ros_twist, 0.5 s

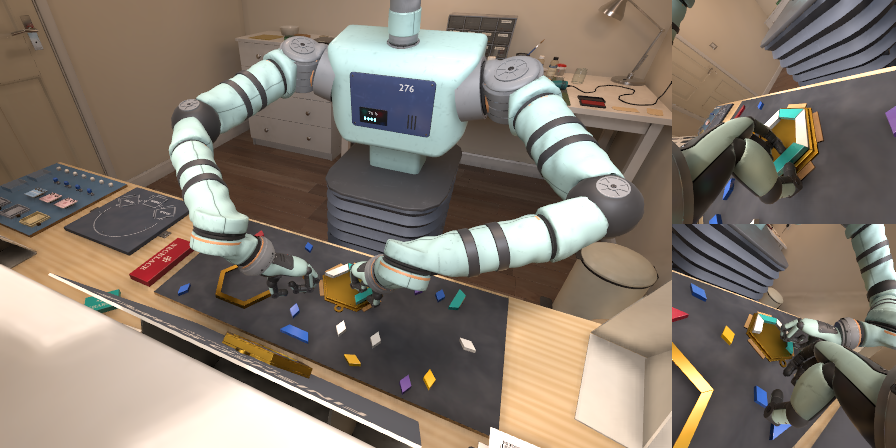R 511 -39 54, -2 3 -100, -58 81 4, 13, tips 14 21 90, 14 57 91, 5 37 63. L 428 68 14, -1 -3 -100, 51 86 -3, 8, tips 15 -25 90, 15 -52 92, 5 -37 53. Base. Camera 891 210 543, -74 -33 -59, -41 91 1

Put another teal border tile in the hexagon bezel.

right_twist: {linear: {x: 0.000, y: 0.000, z: 0.000}, angular: {x: 0.00, y: 0.00, z: 0.00}}
right_gripper: {position: 0.013}
right_thumb: {thumb_x: 0.000, thumb_y: 0.000, thumb_z: 0.000}
right_index: {index_x: 0.000, index_y: 0.000, index_z: 0.000}
right_middle: {middle_x: 0.000, middle_y: 0.000, middle_z: 0.000}
left_twist: {linear: {x: 0.006, y: 0.012, z: -0.001}, angular: {x: 0.12, y: -0.06, z: 0.00}}
left_gripper: {position: 0.016}
left_thumb: {thumb_x: -0.002, thumb_y: 0.010, thumb_z: 0.001}
left_index: {index_x: -0.002, index_y: -0.011, index_z: 0.000}
left_middle: {middle_x: 0.000, middle_y: 0.001, middle_z: 0.007}
cmd_vel: {linear: {x: 0.000, y: 0.000}, angular: {z: 0.000}}
